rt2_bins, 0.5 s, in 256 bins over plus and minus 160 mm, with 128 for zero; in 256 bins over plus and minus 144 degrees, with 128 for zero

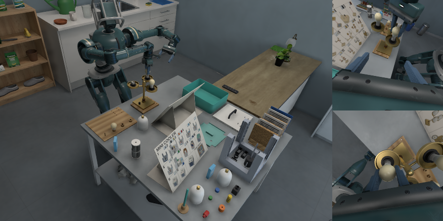R 400 71 269, -1 -1 -100, 88 -47 -1, 40. L 394 263 310, 14 -81 -57, -99 -17 0, 99. Base. Camera 1527 -1063 1193, -48 61 -63, 74 67 8

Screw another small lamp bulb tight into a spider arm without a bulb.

0 127 128 128 128 127 79 185 128 128 128 128 128 128 25 128 128 128
